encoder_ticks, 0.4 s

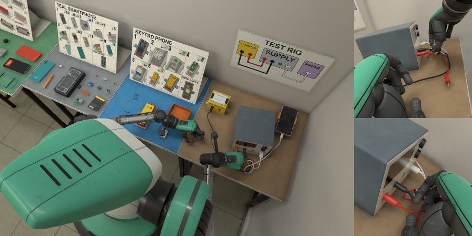R joints -18 16 -10 123 -34 -83 92, 375 -308 856, 32 -5 -95, 30 -94 15, 8, tips 18 30 106, 18 64 108, 6 43 74, -10 40 66, -21 39 59. L joints 40 25 -72 80 121 -32 -58, 386 -115 850, -24 -58 -78, -43 78 -45, 13, tips 17 -27 107, 17 -67 108, 6 -43 73, -10 -40 66, -22 -39 59. Torso joints 343. Base. Camera -41 -230 1988, 40 20 -89, 38 -92 -4
1846,2228,1935,3451,1660,1100,3098,8,18,30,106,18,64,108,6,43,74,-10,40,66,-21,39,59,2501,2333,1228,2954,3421,1687,1388,13,17,-27,107,17,-67,108,6,-43,73,-10,-40,66,-22,-39,59,343,0,0,2048

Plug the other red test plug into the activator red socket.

1829,2272,2050,3501,1964,1124,2927,8,18,31,106,18,64,108,6,43,74,-10,41,66,-21,39,59,2501,2333,1228,2954,3421,1687,1388,14,17,-27,106,17,-67,107,6,-43,74,-10,-40,66,-21,-39,59,343,0,0,2048
